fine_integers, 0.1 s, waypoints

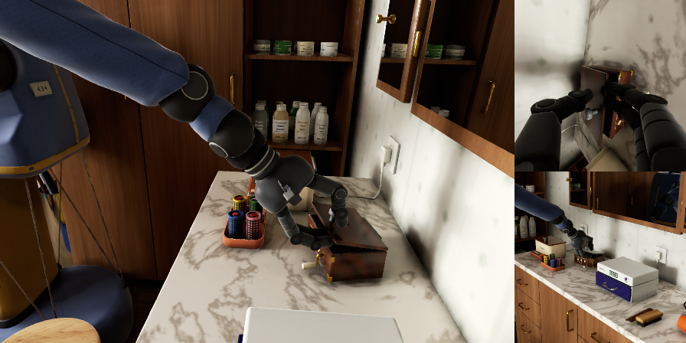R 993 -504 922, 69 15 -70, -69 -15 -71, 22, tips 0 -23 177, 15 22 178, -15 22 178. Camera 891 -1084 1263, -6 93 -37, 100 7 2
99311,-50406,92156,-19116,15393,-6475,2215,0,-2308,17651,1517,2156,17818,-1517,2157,17828

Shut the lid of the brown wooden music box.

98019,-50666,91272,-19112,15295,-6348,2197,0,-2295,17733,1517,2184,17851,-1517,2192,17838
